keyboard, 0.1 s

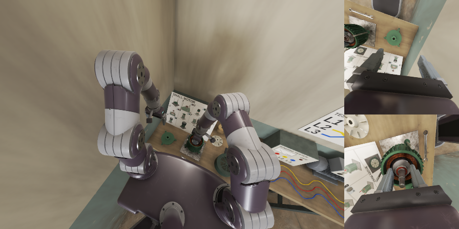R 173 775 313, 0 100 0, -51 0 -86, 46. L -96 616 378, 0 100 0, -93 0 37, 94. Base. Camera 944, 0 83 56, 100 0 0

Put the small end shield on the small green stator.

R> r16 s1 L> d4 f17 q2 x38
